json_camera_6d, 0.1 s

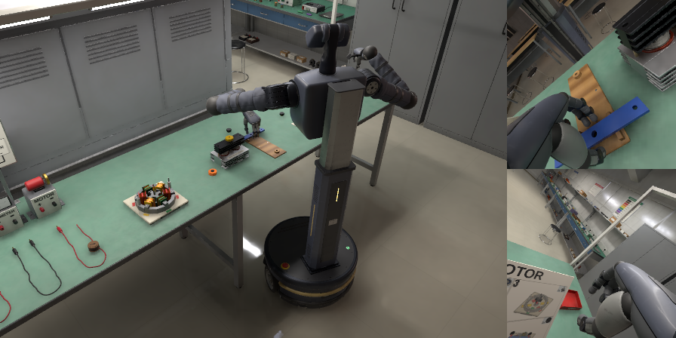R 584 -602 2350, 5 45 89, -14 -88 46, 22, tips 15 21 124, 15 73 126, 6 43 74, -10 41 66, -21 39 59. L -15 -193 2277, -1 81 59, -69 -43 58, 41, tips 15 -19 124, 24 -75 125, 6 -75 125, -10 -40 66, -21 -39 59. Base. Camera 1997, 1 -81 -59
{"right": {"position": [0.584, -0.602, 2.350], "rotation": [-0.988, 0.152, -0.020, -0.144, -0.878, 0.457], "gripper": 0.022, "thumb": [0.015, 0.021, 0.124], "index": [0.015, 0.073, 0.126], "middle": [0.006, 0.043, 0.074], "ring": [-0.010, 0.041, 0.066], "little": [-0.021, 0.039, 0.059]}, "left": {"position": [-0.015, -0.193, 2.277], "rotation": [-0.721, 0.402, -0.565, -0.693, -0.425, 0.582], "gripper": 0.041, "thumb": [0.015, -0.019, 0.124], "index": [0.024, -0.075, 0.125], "middle": [0.006, -0.075, 0.125], "ring": [-0.010, -0.040, 0.066], "little": [-0.021, -0.039, 0.059]}, "base": [0.000, 0.000, 0.000]}

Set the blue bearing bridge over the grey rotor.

{"right": {"position": [0.584, -0.602, 2.350], "rotation": [-0.988, 0.151, -0.020, -0.144, -0.878, 0.457], "gripper": 0.022, "thumb": [0.016, 0.020, 0.124], "index": [0.015, 0.072, 0.125], "middle": [0.006, 0.043, 0.074], "ring": [-0.010, 0.041, 0.065], "little": [-0.021, 0.039, 0.059]}, "left": {"position": [-0.015, -0.193, 2.277], "rotation": [-0.720, 0.403, -0.565, -0.694, -0.426, 0.581], "gripper": 0.035, "thumb": [0.015, -0.023, 0.124], "index": [0.024, -0.072, 0.126], "middle": [0.006, -0.071, 0.125], "ring": [-0.010, -0.040, 0.066], "little": [-0.021, -0.039, 0.058]}, "base": [0.000, 0.000, 0.000]}
